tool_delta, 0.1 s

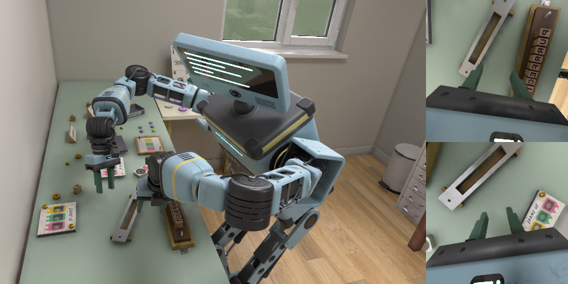R -297 727 929, 11 94 -32, -54 -21 -82, 41. L -127 714 825, -21 95 23, 95 14 26, 60. Base. Camera 803, 5 48 87, 100 -10 0

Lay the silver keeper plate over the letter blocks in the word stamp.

R442532492511489476500 L526476518492486517500
